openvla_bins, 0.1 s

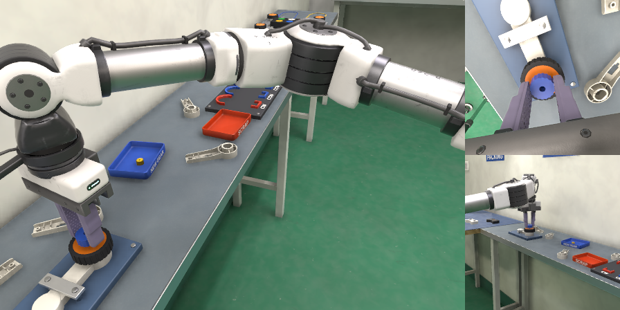R -206 107 482, 3 82 57, -87 -26 42, 28. Camera 424, -3 -82 -56

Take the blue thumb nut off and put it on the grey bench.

128 127 128 127 108 114 0
